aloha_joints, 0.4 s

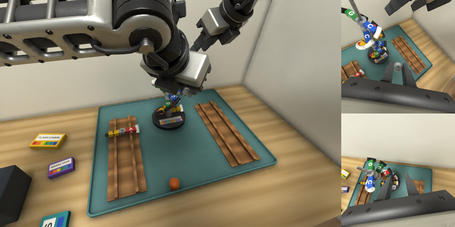R joints 132 49 -122 100 -79 50 24, 557 -198 273, 58 27 -77, 42 -91 0, 34. L joints 103 10 -84 106 -108 71 58, 418 -123 234, 46 -44 -77, -69 -72 0, 22. Torso joints 328. Base. Head -12 42. Camera 122 -18 428, 73 -16 -66, -21 -98 0
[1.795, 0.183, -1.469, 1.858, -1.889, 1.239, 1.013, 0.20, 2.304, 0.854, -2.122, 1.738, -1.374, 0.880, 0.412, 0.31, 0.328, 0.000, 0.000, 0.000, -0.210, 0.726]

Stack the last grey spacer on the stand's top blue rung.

[1.793, 0.177, -1.330, 1.451, -1.563, 1.197, 0.279, 0.00, 2.055, 0.903, -2.076, 1.585, -1.234, 0.760, -0.071, 0.31, 0.329, 0.000, 0.000, 0.000, -0.210, 0.726]
